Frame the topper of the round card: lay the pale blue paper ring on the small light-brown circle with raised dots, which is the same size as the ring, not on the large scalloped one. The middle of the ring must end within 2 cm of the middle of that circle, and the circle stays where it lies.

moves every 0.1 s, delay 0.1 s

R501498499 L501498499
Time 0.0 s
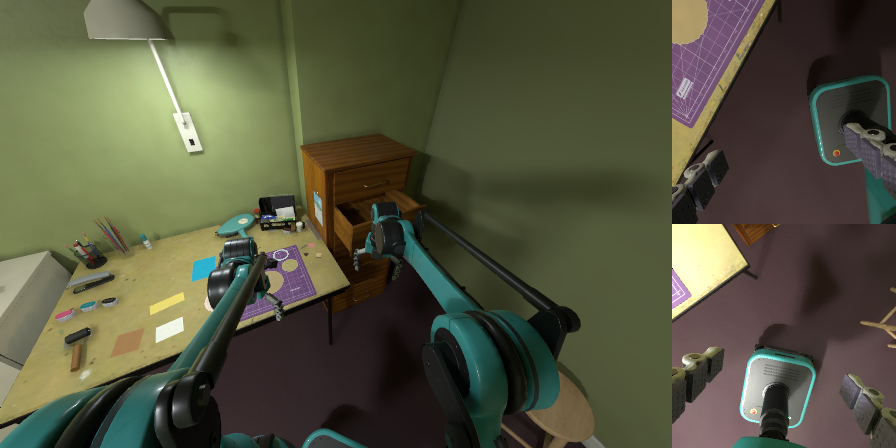C538 R537658380500600500594500466116e545571276 L445662346500600500594500466116e466555253

L499500507501499500500
L497503520503497500497
L495507537505496499500
R500499499 L492511554506495499500
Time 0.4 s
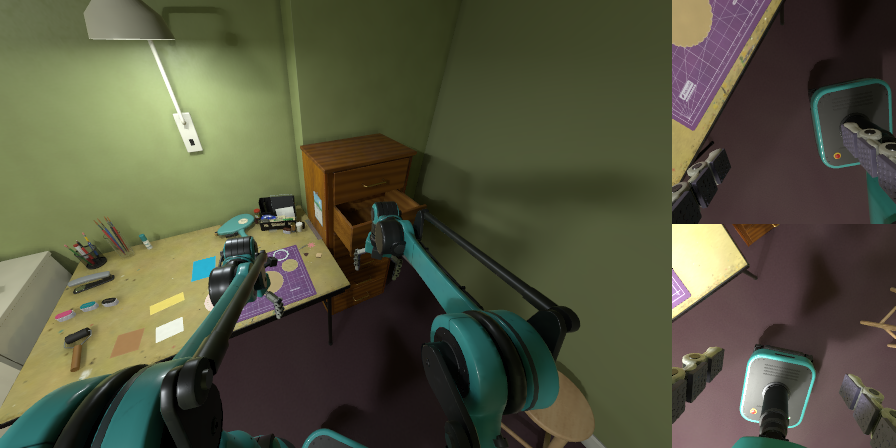C538 R537658380500600500594500466116e545571276 L445663350500600501595500468113e465555255

L491513564507495499500
L490515569507495499497
L490516570508495499500
L490517570508495499500
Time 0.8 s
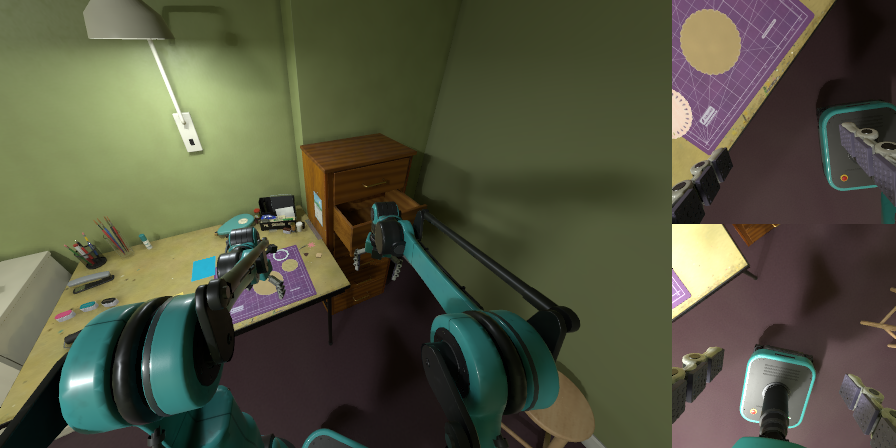C538 R537658380500600500594500466116e545571276 L442668370501600508596501473110e462557271

L490518570508495499500
L490519570507495499496
L490520570507495499500
L489521570508495499500
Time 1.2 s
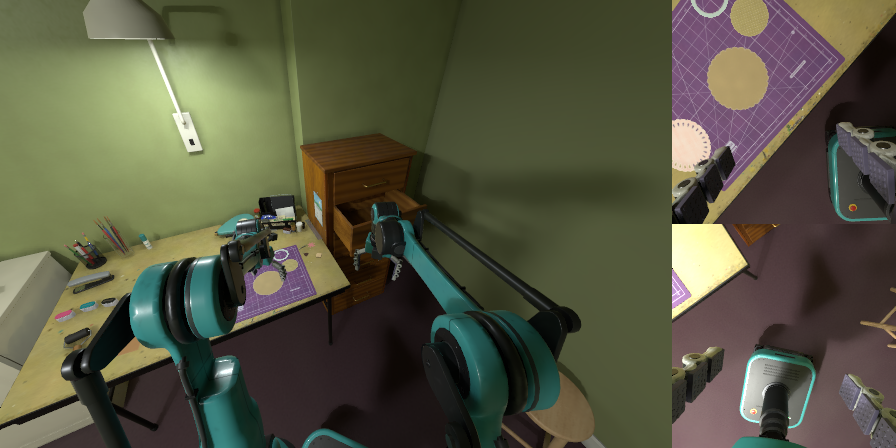C538 R537658380500600500594500466116e545571276 L438674392502599515598501478106e457563290

L490522570508495499500
L490523569508495499497
L490524568508495499500
L490525568508495499500
